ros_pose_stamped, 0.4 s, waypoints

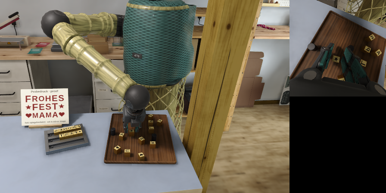R 577 195 890, -38 -32 -86, -64 77 0, 34. Base. Camera 1269 607 1460, -79 -40 -47, -48 88 4
pose: {position: {x: 0.5771, y: 0.1953, z: 0.8897}, orientation: {x: 0.329, y: -0.908, z: 0.090, w: 0.244}}
gripper: {position: 0.0342}
base: {forward: 0.0000, left: 0.0000, turn_left: 0.000}

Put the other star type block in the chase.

pose: {position: {x: 0.5767, y: 0.1956, z: 0.8889}, orientation: {x: 0.329, y: -0.908, z: 0.089, w: 0.243}}
gripper: {position: 0.0002}
base: {forward: 0.0002, left: 0.0000, turn_left: 0.001}
